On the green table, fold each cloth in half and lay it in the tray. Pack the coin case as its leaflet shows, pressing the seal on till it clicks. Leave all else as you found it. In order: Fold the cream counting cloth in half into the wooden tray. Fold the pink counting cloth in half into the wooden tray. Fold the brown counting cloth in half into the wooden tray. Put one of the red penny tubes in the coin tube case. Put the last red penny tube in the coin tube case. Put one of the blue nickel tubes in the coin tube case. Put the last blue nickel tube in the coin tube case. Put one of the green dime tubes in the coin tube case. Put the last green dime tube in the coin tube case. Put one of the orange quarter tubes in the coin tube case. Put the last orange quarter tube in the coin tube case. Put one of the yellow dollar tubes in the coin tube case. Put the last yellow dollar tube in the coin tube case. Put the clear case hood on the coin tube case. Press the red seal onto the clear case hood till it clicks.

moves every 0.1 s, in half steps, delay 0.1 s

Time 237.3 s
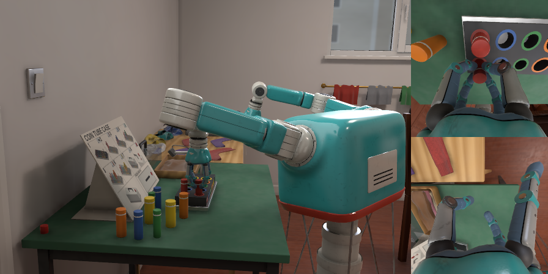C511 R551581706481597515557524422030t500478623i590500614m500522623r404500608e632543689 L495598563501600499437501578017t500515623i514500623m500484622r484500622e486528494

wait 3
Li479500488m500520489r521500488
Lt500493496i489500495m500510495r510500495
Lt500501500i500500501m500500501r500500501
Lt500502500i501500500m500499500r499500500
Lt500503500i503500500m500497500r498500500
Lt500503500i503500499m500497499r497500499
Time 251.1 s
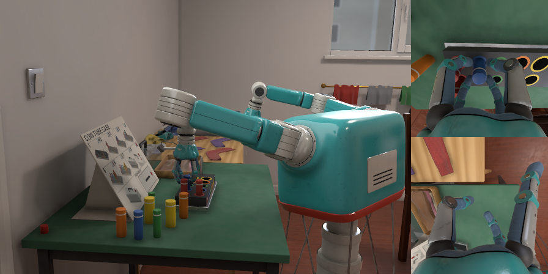C511 R551581706481597515557524422030t500478623i590500614m500522623r404500608e632543689 L485598576500600500438500578037t500525623i525500623m500475624r475500623e482528506

L496446484
L490452466500498500500
L479464434
L471476410500498500500
L469486404500498500500
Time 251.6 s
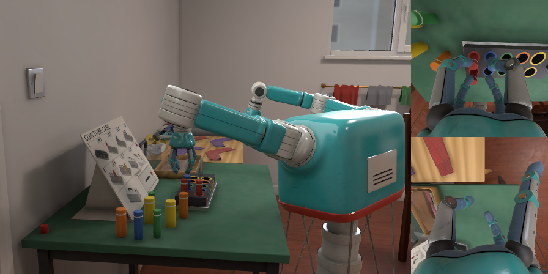C511 R551581707481597515557524422030t500478623i590500614m500522623r404500608e632543689 L481586566500600500437500577038t500526623i525500623m500474623r475500623e485526497

L469492412500498500500
L467496416
L467498416500498500500
L465498416
L465498416
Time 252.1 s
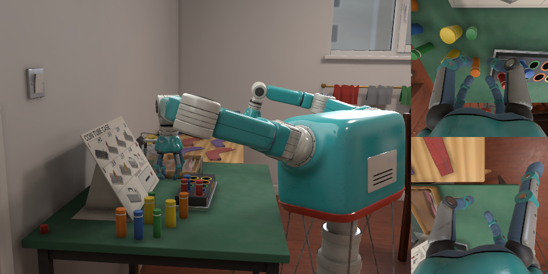C511 R551581706481597515557524422030t500478623i590500614m500522623r404500608e632543689 L472585542500600501435500576038t500526623i525500623m500474623r475500623e496529476

L465498416498498502500e540514456
L465498416e538516460
L467500418500498500500
L469504418500498500500
L469512418500498500500
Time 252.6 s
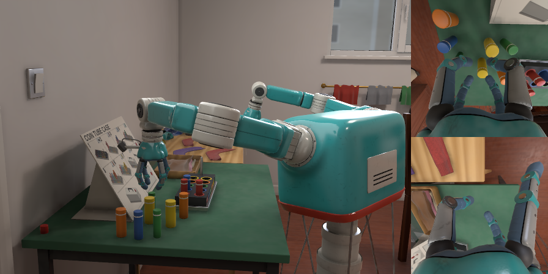C511 R551581706481597515557524422030t500478623i590500614m500522623r404500608e632543689 L463586520500600500434500575038t500526623i525500623m500474623r475500623e507532464

L471520422500498500500
L477520434
L484516450500498502500e516508488
L490508474
L496500492
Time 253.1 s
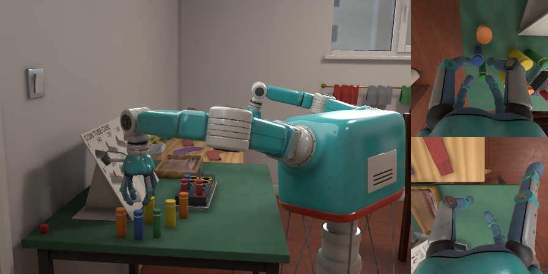C511 R551581706481597515557524422030t500478623i590500614m500522623r404500608e632543689 L457591503500600501433500574038t500526623i525500623m500474623r475500623e514534459

hold
hold
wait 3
L502498502
hold
hold
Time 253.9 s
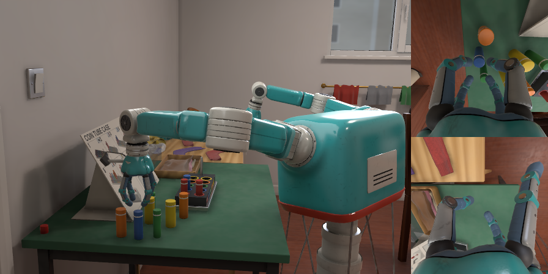C511 R551581706481597515557524422030t500478623i590500614m500522623r404500608e632543689 L457591503500600500433500574038t500526623i525500623m500474623r475500623e514534459

hold
L500508498
L500522498
L500534498
L500540500
L500534500498500500500
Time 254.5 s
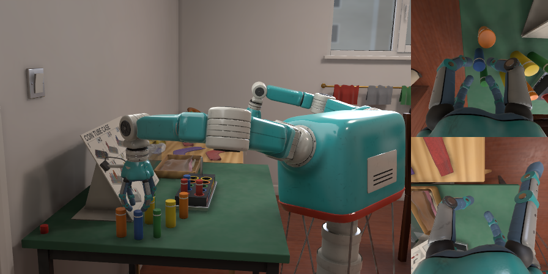C511 R551581706481597515557524422030t500478623i590500614m500522623r404500608e632543689 L456595503500600500433500574038t500526623i525500623m500474623r475500623e514534459

L502526498
L502514498500500500500
hold
hold
hold
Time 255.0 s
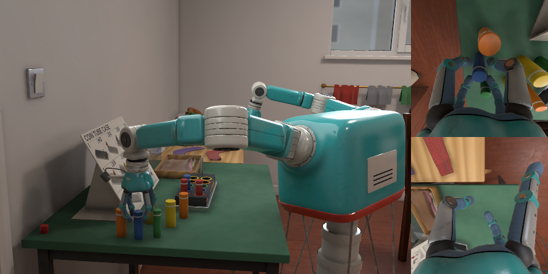C511 R551581706481597515557524422030t500478623i590500614m500522623r404500608e632543689 L456602503500600500433500574038t500526623i525500623m500474623r475500623e513533460

Lt500495500i495500500m500505500r504500500
hold
Lt500495500i494500500m500506500r504500500
Lt500495500i494500500m500506500r504500500
Lt500495500i494500500m500506500r504500500
Lt500495500i494500500m500506500r504500500
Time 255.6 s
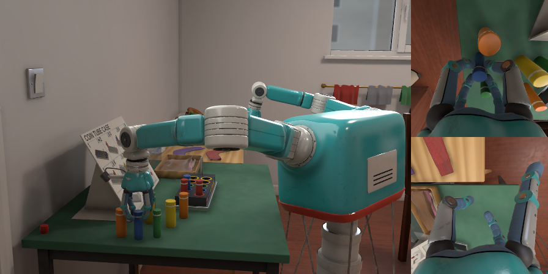C511 R551581706481597515557524422030t500478623i590500614m500522623r404500608e632543689 L456602503500600500433500574025t500519623i519500624m500481624r479500623e513533460

Lt500495500i499500499r504500500
Lt500500499m500501499r505500500
Lt500496498i493500497m500507497r504500498
Lt500490495i483500493m500516492r512500494
Lt500487494i480500491m500519490r515500492
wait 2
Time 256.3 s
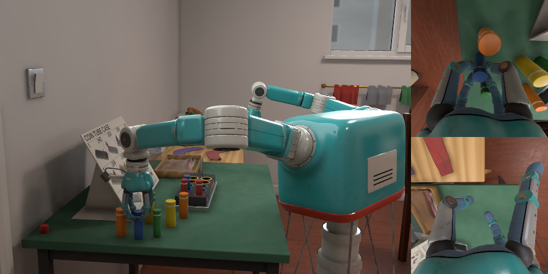C511 R551581706481597515557524422030t500478623i590500614m500522623r404500608e632543689 L456602503500600500433500574020t500517623i516500623m500484624r483500623e513533460

hold
L500474500
L500450500e506506494
L504422502502500500500e506506494
L508406508t500487493i481500490m500519490r516500491e504500498
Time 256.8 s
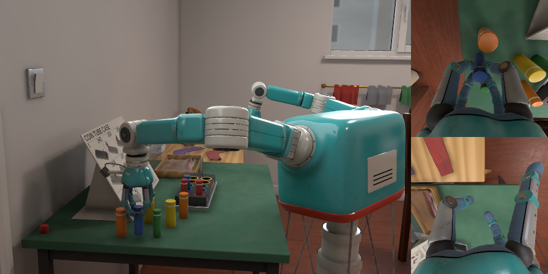C511 R551581706481597515557524422030t500478623i590500614m500522623r404500608e632543689 L456597503500600500433500574019t500517623i516500623m500484623r483500623e513534460

L516412518500502500500t500486493i479500489m500521489r518500490e498498502
L524428530t500484492i477500487m500523487r520500489
L536448550500502500500t500484491i476500486m500524486r521500488
L549466570500502498500
L555478582500502498500
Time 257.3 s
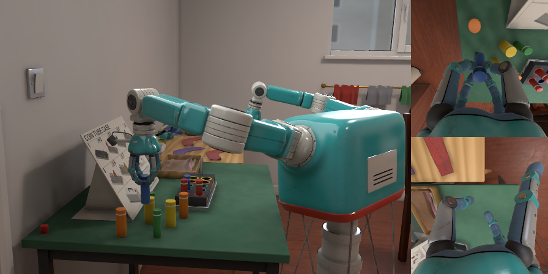C511 R551581706481597515557524422030t500478623i590500614m500522623r404500608e632543689 L462577510500600500433500575019t500516623i516500623m500484623r483500622e513533460

L557482584500502500500
L555484582
L551486580
L549488580500502498500
L549490582
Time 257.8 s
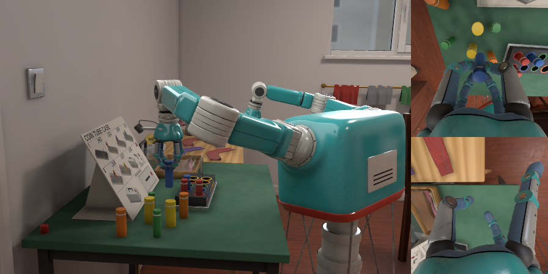C511 R551581706481597515557524422030t500478623i590500614m500522623r404500608e632543689 L476573532500600500435500576019t500516623i516500623m500484623r483500622e505530467

L547492582502502500500
L547494582502502500500
L547496584500502500500
L547500588e457478582
L545508586
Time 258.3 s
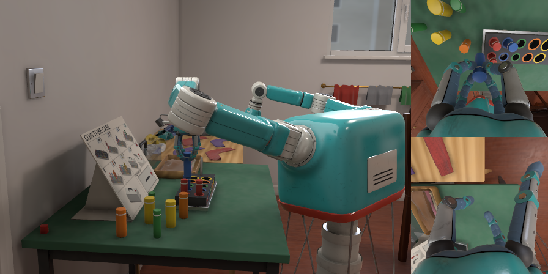C511 R551581706481597515557524422030t500478623i590500614m500522623r404500608e632543689 L488572555500600500436500577019t500516623i516500623m500484623r483500622e492526484

L539516578502502500500
L528540560
L518560540
L510562520
L504550504500502500500
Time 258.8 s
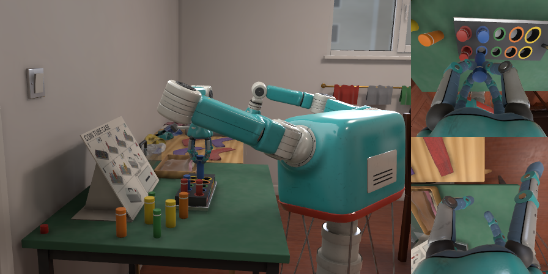C511 R551581706481597515557524422030t500478623i590500614m500522623r404500608e632543689 L497581574500600500437500578019t500516623i516500623m500484623r483500622e484524503

L502526498
L502506498
hold
hold
hold
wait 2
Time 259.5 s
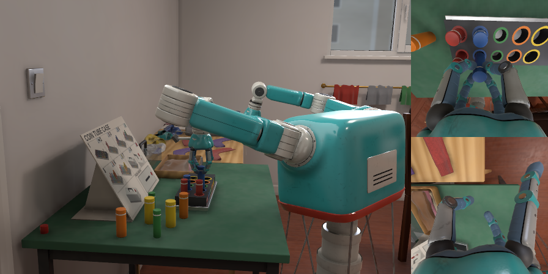C511 R551581706481597515557524422030t500478623i590500614m500522623r404500608e632543689 L497589575500600500438500578019t500516623i516500623m500484623r483500622e483526505

L502498498
L502502498
L500504498
L500504498
L502502498
L502504498
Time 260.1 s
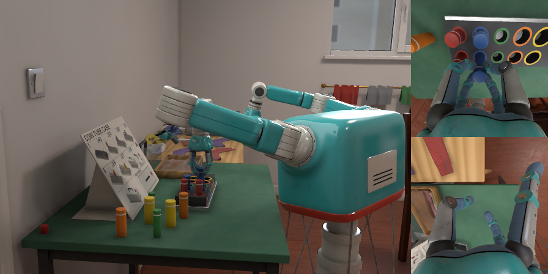C511 R551581706481597515557524422030t500478623i590500614m500522623r404500608e632543689 L497590575500600500438500578019t500516623i516500623m500484623r483500622e482527505

L502506498
L502506498
L502506500
L502508500
L502508498
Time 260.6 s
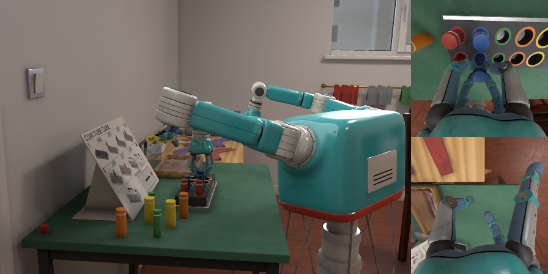C511 R551581706481597515557524422030t500478623i590500614m500522623r404500608e632543689 L497593575500600500438500578019t500516623i516500623m500484623r483500622e482528505

L502508498
L502506498
L500506500
L500508500
L502508498
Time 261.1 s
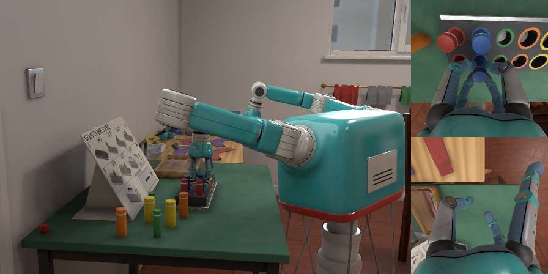C511 R551581706481597515557524422030t500478623i590500614m500522623r404500608e632543689 L497596575500600500438500578019t500516623i516500623m500484623r483500622e482529505

L502506498
L502506498
L500508498
L500496498
hold
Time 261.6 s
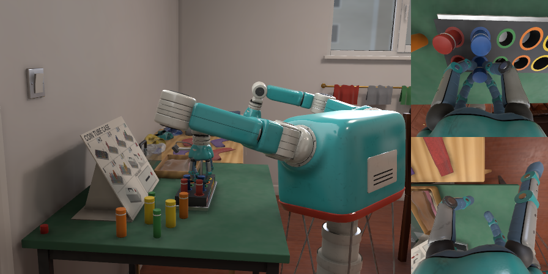C511 R551581706480597515557524422030t500478623i590500614m500522623r404500608e632543689 L497598575500600500438500578019t500516623i515500623m500484623r483500622e481530506

hold
Lm501524486
Lm501524486
Lm501524486
Lt500489494i483500491m501517491r515500492
Lt500497499i495500498m500505498r505500498
Lt500501500i501500500m500499500r499500500
Lt500502500i502500500m500498500r498500500
Lt500503500i503500500m500497500r497500500
Lt500504500i505500500m500495500r496500500
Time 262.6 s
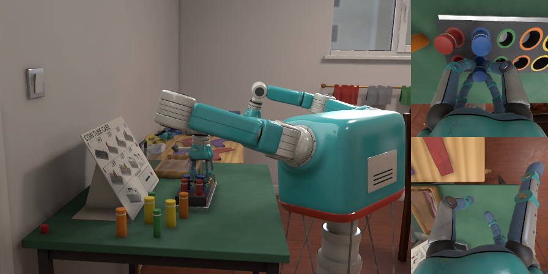C511 R551581706481597515557524422030t500478623i590500614m500522623r404500608e632543689 L497598574500600500438500578023t500518623i518500624m500482624r481500623e481530506

Lt500507499i508500499m500493499r493500500
Lt500505499i506500499r493500500
Lt500503500r497500501
hold
Lr501500500
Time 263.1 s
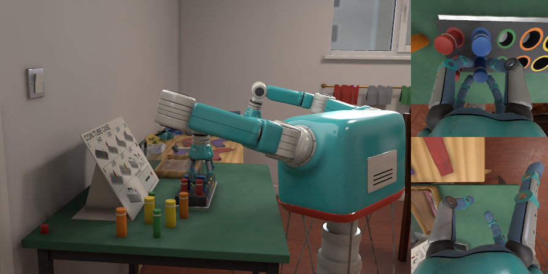C511 R551581706481597515557524422030t500478623i590500614m500522623r404500608e632543689 L497598574500600500438500578037t500525623i525500623m500475623r474500623e481530506

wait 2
L502474498t500499500i499500500m500501500r502500500
L500452496r500500501
L488446484502498500500r500500501
L472450466500496500500r499500500
L452464446500496498500t500501500
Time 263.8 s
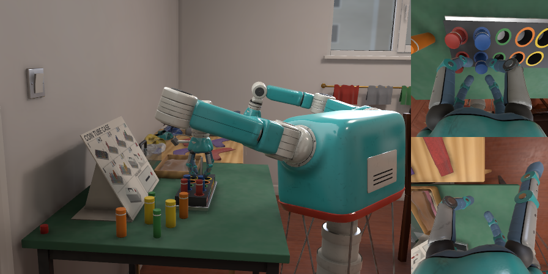C511 R551581707481597515557524422030t500478623i590500614m500522623r404500608e632543689 L496590573500600500437500578036t500524623i524500623m500475623r475500624e483528503

L437478435500496500500r500500499
L431490435500496500500
L429496439500496500500
L430498443500496500500
L430500445500496502500
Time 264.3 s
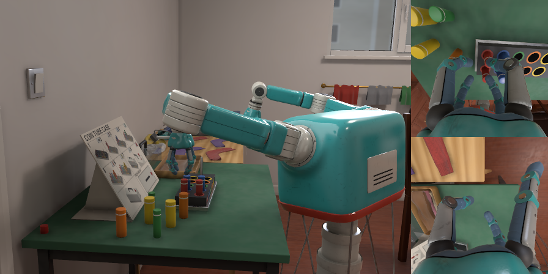C511 R551581706481597515557524422030t500478623i590500614m500522623r404500608e632543689 L482585559501600500435500576036t500525623i524500623m500475623r475500623e490528486

L434508447500496502500
L438516449
L450522456500496500500
L464522466
L482512482
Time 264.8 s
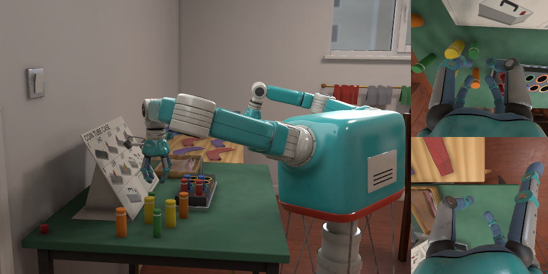C511 R551581706481597515557524422030t500478623i590500614m500522623r404500608e632543689 L464588545501600501432500573036t500525623i524500623m500475623r475500623e494530479

L494502494
hold
L502498500
hold
hold
L502508500500500502500
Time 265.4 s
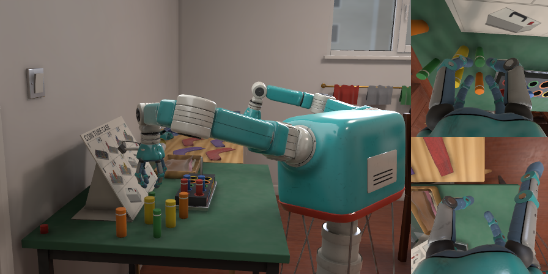C511 R551581706481597515557524422030t500478623i590500614m500522623r404500608e632543689 L460591541501600500431500573036t500525623i524500623m500475623r475500623e494530478

L502520500
L500532500
L500540500
L502536500
L502526498
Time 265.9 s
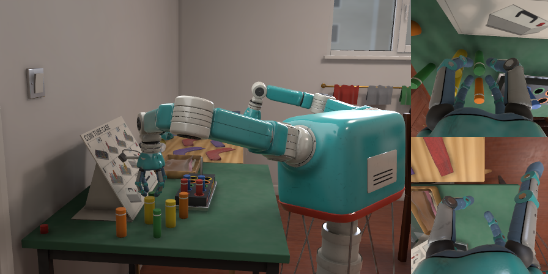C511 R551581706481597515557524422030t500478623i590500614m500522623r404500608e632543689 L460598542500600500431500573036t500525623i524500623m500475623r475500623e493531479

L502512498
hold
L500498500
hold
Lt500496500i497500500m500503500r503500500
Lt500495500i496500500m500504500r504500500
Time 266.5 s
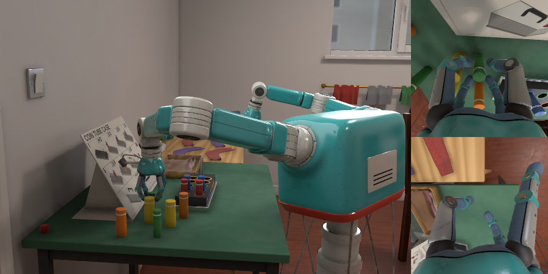C511 R551581706481597515557524422030t500478623i590500614m500522623r404500608e632543689 L460602542500600500431500573036t500525623i524500623m500475623r475500623e493531480

Lt500495500
Lt500495500i496500500m500504500r504500500
Lt500495500i496500500m500504500r504500500
Lt500495500i496500500m500504500r504500500
Lt500495500i496500500m500504500r504500500
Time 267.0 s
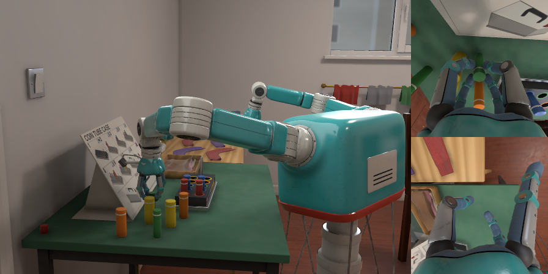C511 R551581706481597515557524422030t500478623i590500614m500522623r404500608e632543689 L460602542500600500431500573023t500517623i519500623m500481623r481500623e493531480

Lt500495500i496500500m500504500r504500500
Lt500500499i496500500m500499500r504500500
L502498498t500501499i501500500r503500500
Lt500493497i492500496m500510496r508500496
Lt500486494i483500491m500518491r516500491
Lt500483491i477500486m500524487r522500486
Lt500484491
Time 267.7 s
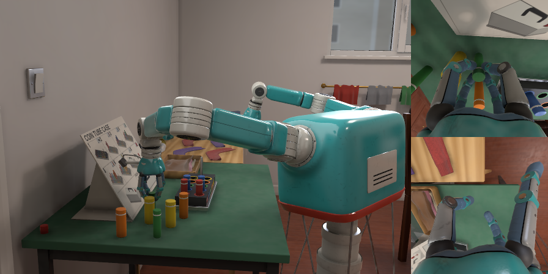C511 R551581706481597515557524422030t500478623i590500614m500522623r404500608e632543689 L460602542500600500431500573017t500514623i516500623m500483623r485500623e493531479

hold
Li479500487
Lr520500488
L500492500
L500472500
L502450502
L508428514
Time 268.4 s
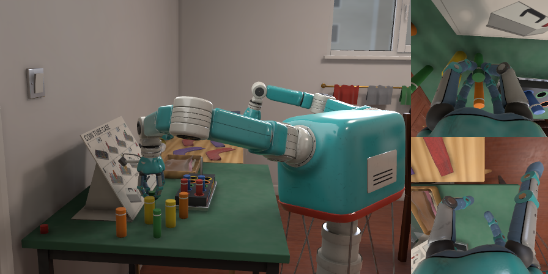C511 R551581706481597515557524422030t500478623i590500614m500522623r404500608e632543689 L460600542500600500431500573016t500513623i515500622m500483623r486500622e493531479

L514418530498502500500
L522438554498504500500
L529466574500504500500e470490552
L531484586500504500500
L533488594500504500500
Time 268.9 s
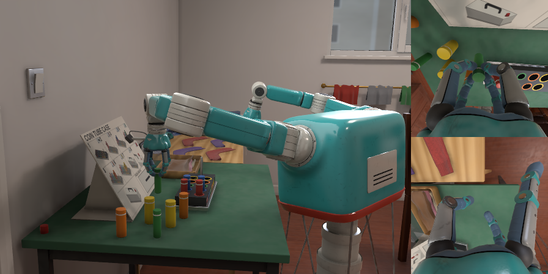C511 R551581706481597515557524422030t500478623i590500614m500522623r404500608e632543689 L464585553500600500433500574016t500513623i515500622m500483623r486500622e490529486

L535492596
L535492596502504500500
L535492592502504500500
L541494584500504500500
L563496561500504500500e492490560
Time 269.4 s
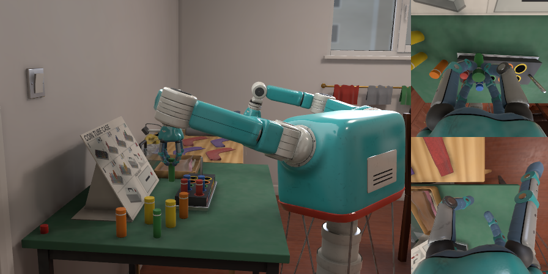C511 R551581706481597515557524422030t500478623i590500614m500522623r404500608e632543689 L473583579500600500436500576016t500513623i515500622m500483623r486500622e481528507

L578502535e498490536
L556520514t500484491i479499488m500523487r520499489e498500518
L520536502e496510508
L502528498500502498500
hold
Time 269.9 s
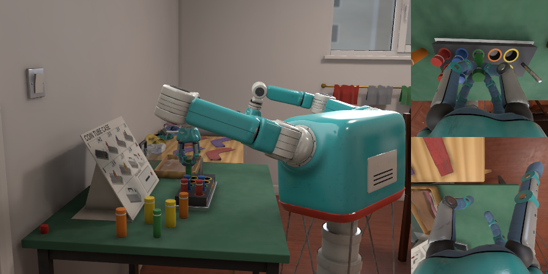C511 R551581706481597515557524422030t500478623i590500614m500522623r404500608e632543689 L486587588500600500437500578016t500513623i515500622m500483623r486500622e480527517

hold
hold
hold
hold
L502498498i479499488r519499488
L504500498i479499488r519499488
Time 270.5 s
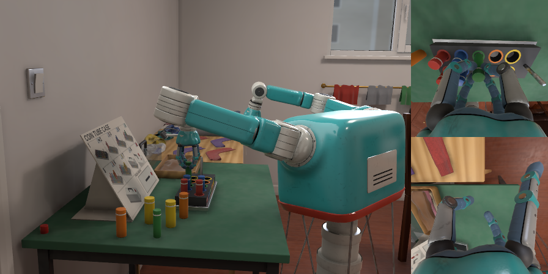C511 R551581706481597515557524422030t500478623i590500614m500522623r404500608e632543689 L486589588500600500438500578016t500513623i515500622m500483623r486500622e480528517

L504502498i479499488r519499488
L502504498t500484490i479499488r519499489
L502504498i479499488r519499489
L502504498i479499488r519499489
L502504498i479499488r519499489
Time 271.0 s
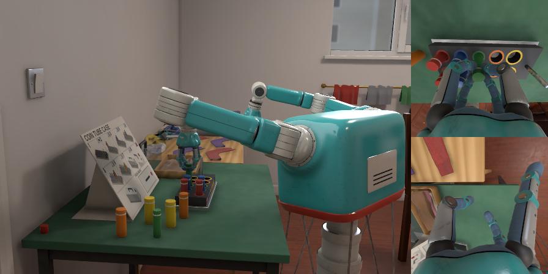C511 R551581706481597515557524422030t500478623i590500614m500522623r404500608e632543689 L486590588500600500438500578016t500513622i515500622m500483623r486500622e480528517

L502506500i479499488r519498489
L502508500i479498488r519498489
L500508498i479498488r519498489
L500508498i479498488r519498489
L502508498i480498488r519498489
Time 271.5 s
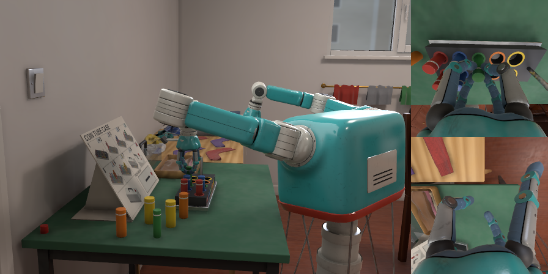C511 R551581706481597515557524422030t500478623i590500614m500522623r404500608e632543689 L486593588500600500438500578016t500513622i515500622m500483623r486500622e479529517

L502508498i480498488r519498489
L502508498i480498488m499523486r519498489
L502508500i480498488r519498489
L502506500i480498488r519498489
L500506498i480498488r519498489
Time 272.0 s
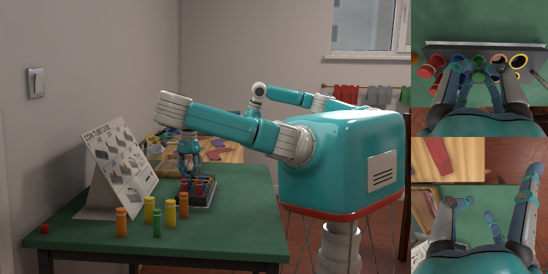C511 R551581706481597515557524422030t500478623i590500614m500522623r404500608e632543689 L486596588500600500438500578016t500513622i515500622m500483623r486500622e479531517

L500508498i480498488r518498489
L500508498i480498488r518498489
L502508500i480498488r518498489
L502496498i480498489r518498490
Li480498489r518498490
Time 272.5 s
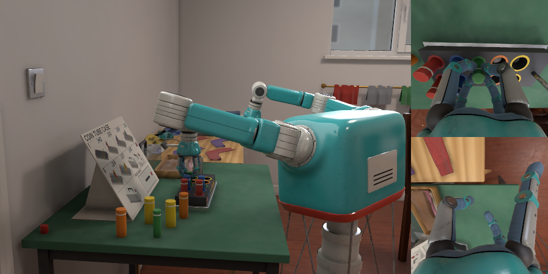C511 R551581706480597515557524422030t500478623i590500614m500522623r404500608e632543689 L486598588500600500438500578016t500512622i515500622m500483622r486500622e479532518

Li480498489m499523486r518498490
Li480498489m499523486r518498490
Li480498489m499523486r518498490
Li480497489m499523486r518497490
Lt500491496i489499495m500512494r510499496
Lt500501500i499500500m500501500r501500500
Lt500502500i501500500m500499500r499500500
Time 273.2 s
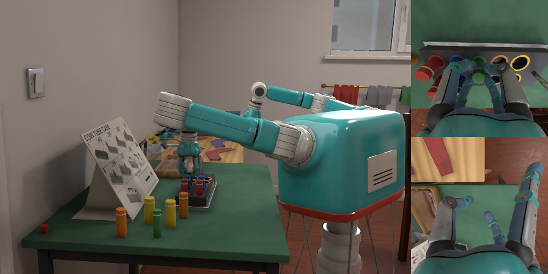C511 R551581706481597515557524422030t500478623i590500614m500522623r404500608e632543689 L486598588500600500438500578017t500513623i515500623m500483623r485500623e479531518

Lt500503500i503500500m500498500r498500500
Lt500503499i503500499m500497499r497500499
Lt500507500i507500500m500493500r493500500
Lt500507500i505500500r493500500
Lm500497501r495500501
Li502500500
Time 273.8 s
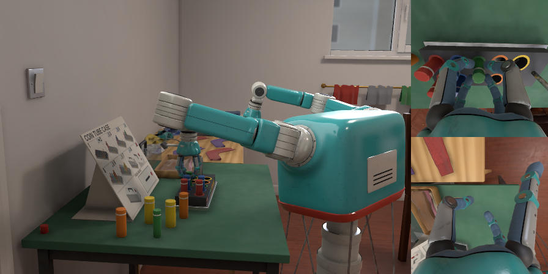C511 R551581706481597515557524422030t500478623i590500614m500522623r404500608e632543689 L486598588500600500438500578031t500521623i522500623m500477623r479500623e479531518

hold
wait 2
L500474500t500503501i502500501m500498500r498500500
L500450496
L498440476t500502500i502500500
L496446450500500502500
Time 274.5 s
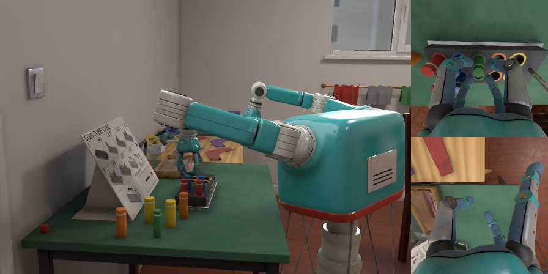C511 R551581706481597515557524422030t500478623i590500614m500522623r404500608e632543689 L486593588500600500438500578036t500525623i525500623m500475623r475500623e479530517

L489462422
L485476404
L483488400500502500500
L483496404
L483498406
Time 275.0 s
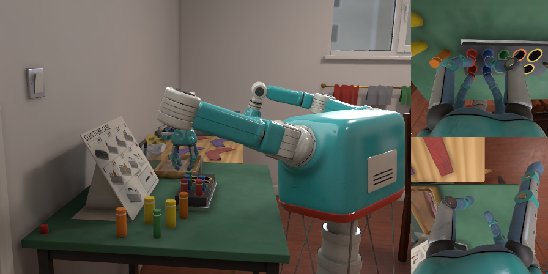C511 R551581706481597515557524422030t500478623i590500614m500522623r404500608e632543689 L483584568499600500438499578038t500525623i526500623m500474623r475500623e485528495

L483498406500502500500
L481498406
L481496406
L479496406
L479498406500502500500e560512440
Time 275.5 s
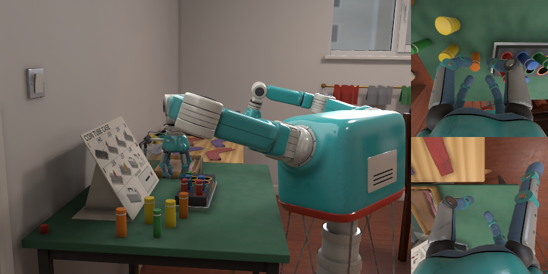C511 R551581706481597515557524422030t500478623i590500614m500522623r404500608e632543689 L478584542500600500439499579038t500525623i526500623m500474623r475500623e499529473

L479502408
L479506410
L477514410
L477522414498502500500
L481522428
